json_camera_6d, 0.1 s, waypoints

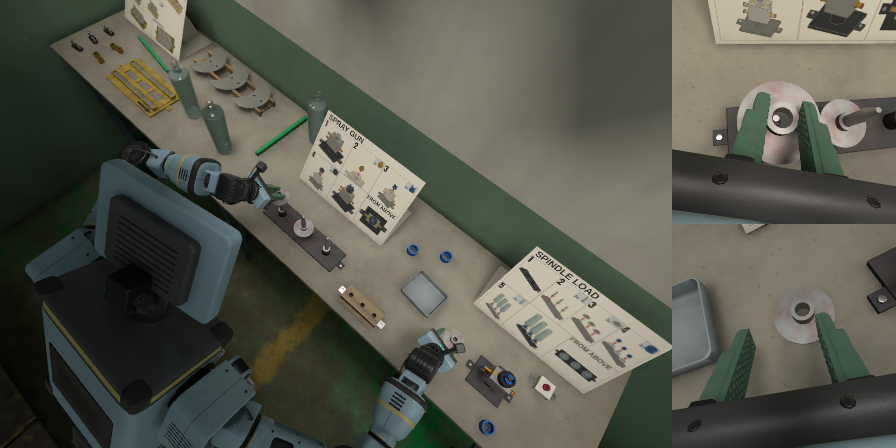R 346 361 1098, 57 -5 82, 53 78 -32, 52. L -190 -102 1170, 54 0 84, 53 78 -33, 24. Base. Camera 1190, 7 -43 -90
{"right": {"position": [0.346, 0.361, 1.098], "rotation": [0.623, -0.623, -0.474, 0.534, 0.781, -0.324], "gripper": 0.052}, "left": {"position": [-0.190, -0.102, 1.170], "rotation": [0.656, -0.628, -0.419, 0.531, 0.778, -0.334], "gripper": 0.024}, "base": [0.000, 0.000, 0.000]}

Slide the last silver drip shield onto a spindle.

{"right": {"position": [0.374, 0.371, 1.122], "rotation": [0.624, -0.619, -0.476, 0.530, 0.784, -0.324], "gripper": 0.052}, "left": {"position": [-0.190, -0.102, 1.169], "rotation": [0.656, -0.628, -0.419, 0.531, 0.778, -0.335], "gripper": 0.000}, "base": [0.000, 0.000, 0.000]}
